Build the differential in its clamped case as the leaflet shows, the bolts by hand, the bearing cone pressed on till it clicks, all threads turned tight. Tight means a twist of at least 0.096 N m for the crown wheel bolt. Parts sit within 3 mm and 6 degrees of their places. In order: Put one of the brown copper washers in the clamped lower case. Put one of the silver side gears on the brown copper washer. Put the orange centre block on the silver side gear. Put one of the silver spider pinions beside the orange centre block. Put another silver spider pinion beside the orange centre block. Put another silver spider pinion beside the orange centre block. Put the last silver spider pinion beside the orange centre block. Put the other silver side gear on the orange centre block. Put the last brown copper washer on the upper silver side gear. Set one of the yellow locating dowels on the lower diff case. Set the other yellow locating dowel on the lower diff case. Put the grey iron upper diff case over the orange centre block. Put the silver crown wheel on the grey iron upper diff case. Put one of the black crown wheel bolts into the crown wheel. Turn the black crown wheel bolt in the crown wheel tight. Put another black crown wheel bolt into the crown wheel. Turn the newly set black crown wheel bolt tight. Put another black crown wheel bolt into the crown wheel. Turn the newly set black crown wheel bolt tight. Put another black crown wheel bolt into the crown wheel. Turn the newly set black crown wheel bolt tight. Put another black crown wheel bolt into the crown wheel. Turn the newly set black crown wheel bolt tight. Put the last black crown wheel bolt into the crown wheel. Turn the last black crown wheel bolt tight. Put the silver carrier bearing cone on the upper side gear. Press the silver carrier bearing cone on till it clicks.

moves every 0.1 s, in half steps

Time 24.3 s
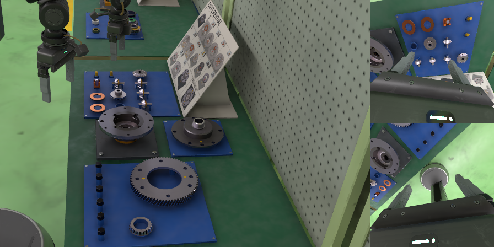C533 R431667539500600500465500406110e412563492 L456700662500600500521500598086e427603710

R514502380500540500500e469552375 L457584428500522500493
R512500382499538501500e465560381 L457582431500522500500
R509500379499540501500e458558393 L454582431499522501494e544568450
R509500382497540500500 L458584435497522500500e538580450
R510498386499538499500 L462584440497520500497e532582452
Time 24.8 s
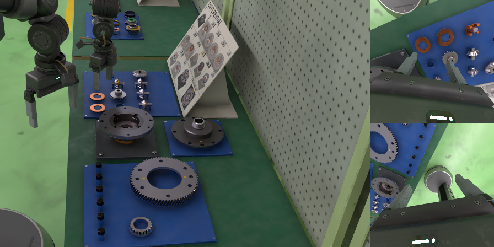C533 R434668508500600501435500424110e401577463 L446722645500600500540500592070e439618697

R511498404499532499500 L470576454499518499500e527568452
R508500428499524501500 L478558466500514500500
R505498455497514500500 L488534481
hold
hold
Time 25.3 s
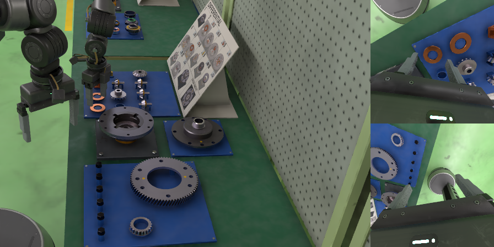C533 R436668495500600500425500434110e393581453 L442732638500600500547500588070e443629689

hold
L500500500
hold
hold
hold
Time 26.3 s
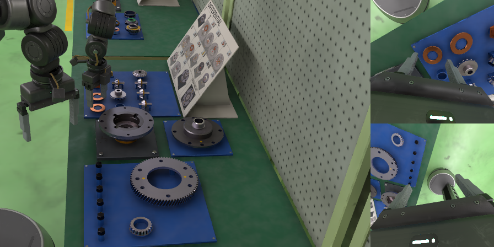C533 R436668495500600500425500434110e393581454 L442735638500600500547500588070e443630689

L504542502
L503532503
L500516500
hold
hold
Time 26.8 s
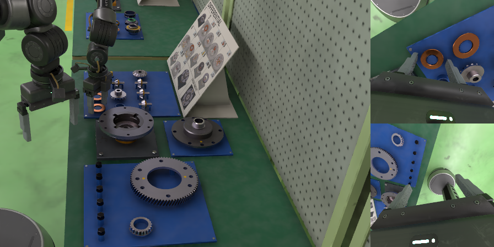C533 R436668495500600500425500434110e394581454 L443740639500600500547500588070e443636688

L500500500499502499481
hold
L500500503500500500500
hold
L500500500
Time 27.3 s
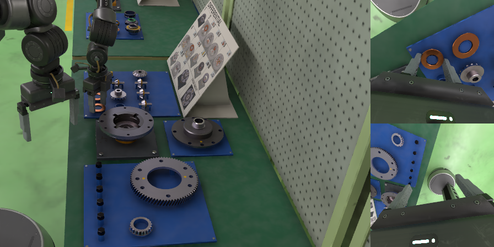C533 R436668495500600500425500434110e394581454 L443740639500600500547500588055e443636689

hold
hold
hold
L500480500
L500458500
L500426500e501440507
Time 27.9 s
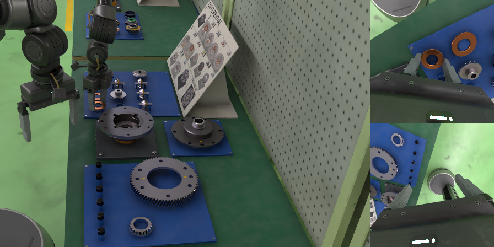C533 R436668495500600500425500434110e394581454 L443737639500600500547500588055e443633689

L502408496e500424500
L516406475e504426483
L532422452e511442461
L552454426e521466430
L566482409e526488409
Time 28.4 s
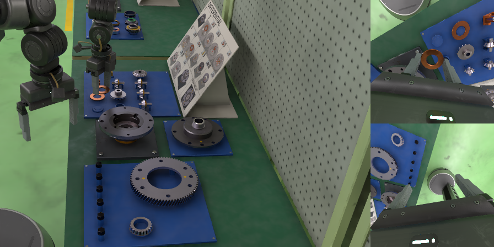C533 R436667495500600500425500434110e393581454 L449717630500600500547500588055e445617683

L572500398e526502394
L569502400
L563500409
L554500422
L546500435
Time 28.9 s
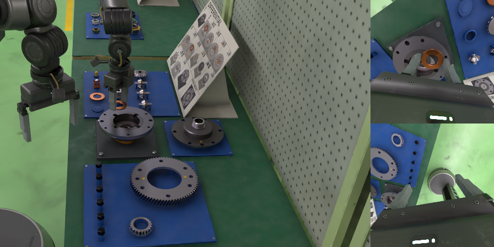C533 R436668495500600500425500434110e393581454 L466717606499600500547500588055e449619658

L537504448
L527514465
L515526478
L508528490
L501522499
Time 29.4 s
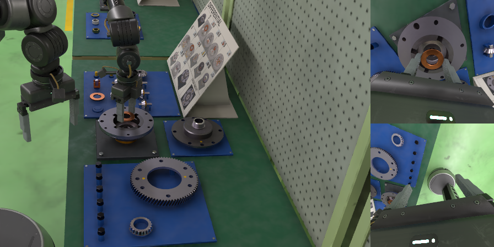C533 R436668495500600500425500434110e393581454 L472721598500600500547500588055e450624647

hold
L499504501
hold
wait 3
L501502499
L501518499
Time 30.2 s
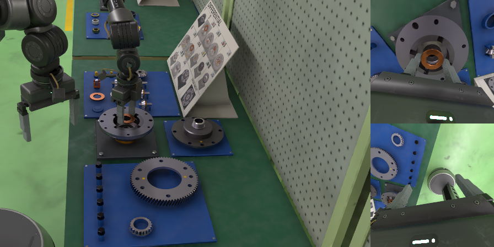C533 R436668495500600500425500434110e393581454 L472723598500600500547500588055e450625647

L500534500e500520492
L500542500e499524490
L500538500e500524492
L499524501
L500506500
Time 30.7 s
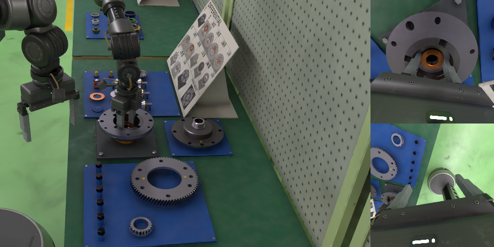C533 R436668495500600500425500434110e393581454 L472732598500600500547500588055e450630645

L500500500
hold
hold
L500500500500500500510
L500500500500500500505
hold
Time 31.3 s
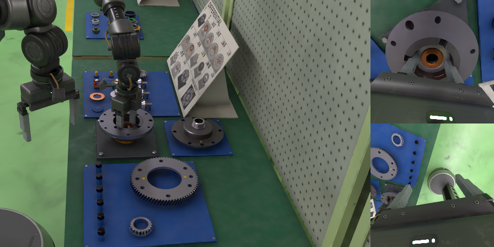C533 R436668495500600500425500434110e393581454 L472732598500600500547500588065e449631645

hold
hold
hold
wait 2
L500480500
L500458500
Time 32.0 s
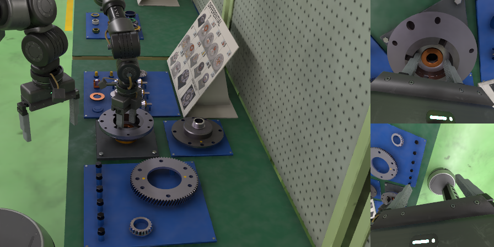C533 R436668495500600500425500434110e393581454 L472729598500600500547500588060e450630645

L500436500
L498430507
L502444541e500452548
L503468584500500500503e499466576
L505490614e496482603
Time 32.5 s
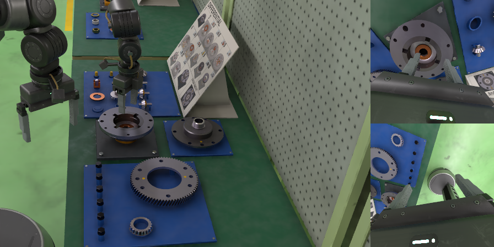C533 R436668495500600500425500434110e393581454 L472717608501600500547500588062e450619655

L506500629500500500505e490490609
L507506634e483492612
L504504631e477494604
L506504629e472494600
L506504629501500501503
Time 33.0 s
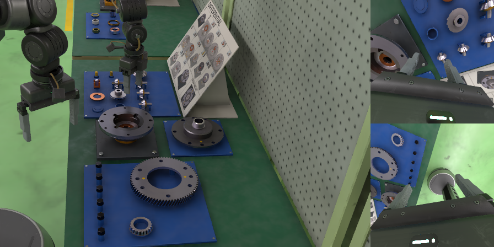C533 R436668495500600500425500434110e393581454 L474718642501600500547500588068e445617683

L504506631
L506504632
L507504631
L506504629500500500503
L506506629
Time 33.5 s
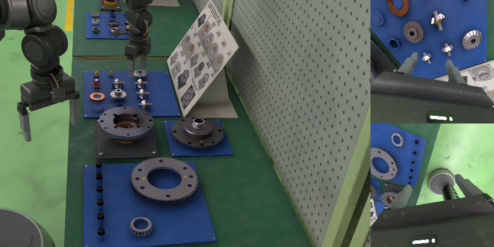C533 R436668495500600500425500434110e393581454 L475719675500600500547500588071e434618705

L506508629e457520563
L506520626
L505532616
L502540587
L503536557501500499503
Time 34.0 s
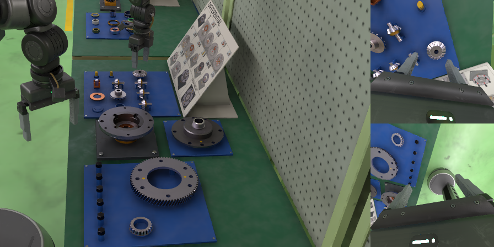C533 R436667495500600500425500434110e393581454 L476726703500600500547501588071e426624717

L501522526
L501508507
hold
hold
hold
hold
